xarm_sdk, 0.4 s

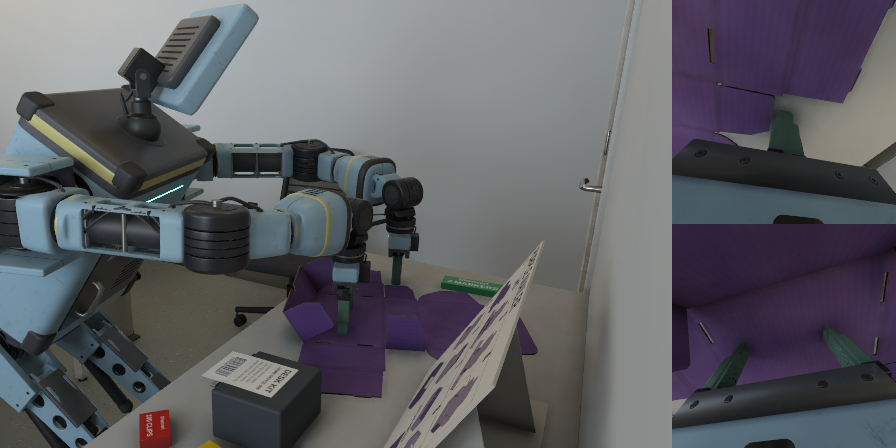R 565 -6 15, 1 0 -100, -10 99 0, 104. L 643 218 12, 0 0 -100, -11 99 0, 0. Base. Camera 733 -1003 510, -18 94 -29, 98 20 4
right.set_servo_cartesian([565.0, -5.8, 14.9, 180.0, 0.5, -174.0])
right.set_gripper_position(802)
left.set_servo_cartesian([643.5, 218.5, 12.1, 179.9, -0.2, -173.5])
left.set_gripper_position(0)
base.move(0.0, 0.0, 0.0)

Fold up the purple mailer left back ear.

right.set_servo_cartesian([564.3, -5.3, 7.1, 179.6, 0.2, -173.8])
right.set_gripper_position(803)
left.set_servo_cartesian([647.4, 204.1, 24.2, 179.9, -0.2, -173.1])
left.set_gripper_position(1)
base.move(0.1, 0.0, 0.0)
